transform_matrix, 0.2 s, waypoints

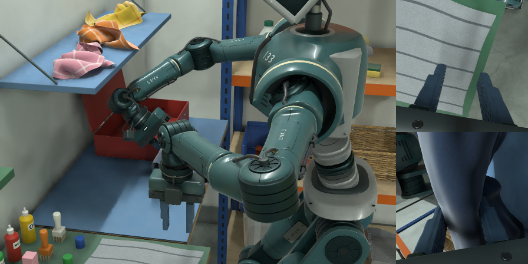R 375 -81 96, -74 -1 -67, 67 0 -74, 37. L 282 312 123, 1 0 -100, -100 0 -1, 40. Base. Camera 58 1268 799, 17 -89 -42, -98 -19 0
right matrix: -0.009 0.671 -0.741 0.375 1.000 0.002 -0.011 -0.081 -0.006 -0.741 -0.671 0.096; gripper: 0.037
left matrix: 0.003 -1.000 0.007 0.282 -1.000 -0.003 0.002 0.312 -0.002 -0.007 -1.000 0.123; gripper: 0.040
base: 0.000 0.000 0.000

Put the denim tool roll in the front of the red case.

right matrix: -0.010 0.669 -0.743 0.375 1.000 0.003 -0.011 -0.108 -0.005 -0.743 -0.669 0.099; gripper: 0.027
